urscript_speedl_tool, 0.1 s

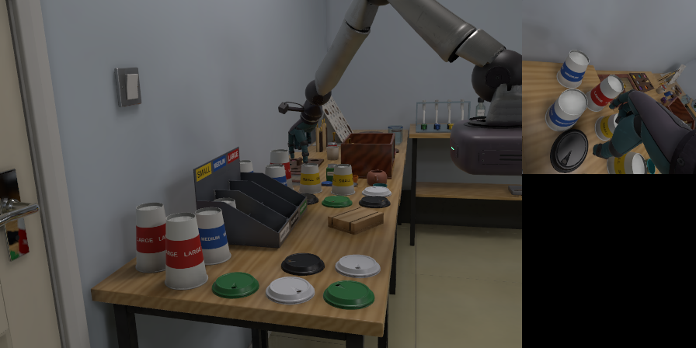R 107 293 1491, 1 100 0, -38 0 93, 53, tips 15 0 124, 15 93 126, 6 44 74, -10 41 66, -22 39 60. Base. Camera 427, -1 22 97, 100 5 0

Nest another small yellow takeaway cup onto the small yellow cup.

speedl(in_tool([-0.131, 0.093, 0.037, 0.00, 0.00, 0.00]), a=5)
rq_move(114)
set_thumb([0.000, 0.000, 0.000])
set_index([0.000, 0.000, 0.000])
set_middle([0.000, 0.000, 0.000])
set_ring([0.000, 0.000, 0.000])
set_little([0.000, 0.000, 0.000])
set_base([0.000, 0.000, 0.00])
